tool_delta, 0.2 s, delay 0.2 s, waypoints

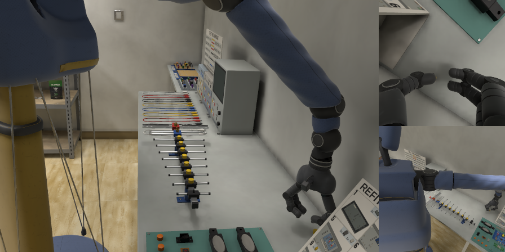R 392 616 859, -2 100 0, -69 -1 73, 24, tips 0 -24 159, 15 23 160, -15 23 160. Base. Camera 676, 2 37 93, 100 -6 0

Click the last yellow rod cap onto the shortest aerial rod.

R499497509501500501501t500500500i500500500m500499500 B500500500
